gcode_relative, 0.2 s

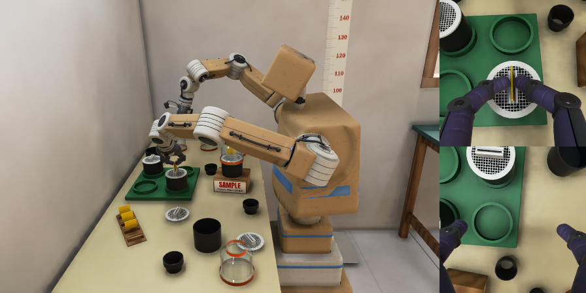R 521 -276 950, 29 1 -96, 2 -100 0, 104, tips 0 -61 146, 0 60 147. L 505 -89 902, -2 -64 -77, -100 2 0, 4, tips 0 10 146, 0 -11 146. Base. Camera 242 1063 1431, 6 -93 -37, -100 -5 -4

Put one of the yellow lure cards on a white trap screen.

T1 G91 G1 X0.0 Y0.0 Z0.0 A0.0 B0.0 C0.0 S104.4
T2 G91 G1 X-1.2 Y3.3 Z14.2 A1.0 B1.5 C2.4 S16.1
T2 M100 (thumb) 0.0 2.6 0.1
T2 M100 (index) 0.0 -2.0 0.1
